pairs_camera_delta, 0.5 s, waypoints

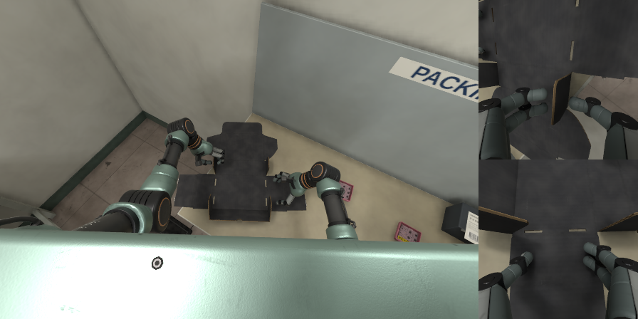R 162 130 845, -49 35 80, 3 -91 41, 78, tips 0 -48 145, 12 47 147, -12 47 147. L -102 13 879, 42 49 76, -91 20 37, 28, tips 0 23 129, 12 -22 130, -12 -22 131. Base. Head 2 62. Camera 1629, 0 -47 -88

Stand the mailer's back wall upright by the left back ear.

R: position x=+0 y=+7 z=+10 rotation rx=+0.1 ry=+0.2 rz=+0.0 grip=-15 thumb thumb_x=+0 thumb_y=+7 thumb_z=+0 index index_x=+0 index_y=-1 index_z=+0 middle middle_x=+0 middle_y=+2 middle_z=+1 | L: position x=+0 y=-1 z=+1 rotation rx=-0.1 ry=+0.0 rz=+0.0 grip=-16 thumb thumb_x=+0 thumb_y=-7 thumb_z=+0 index index_x=+0 index_y=+9 index_z=+0 middle middle_x=+0 middle_y=+9 middle_z=+0 | base forward=+0 left=+0 turn_left=+0.0
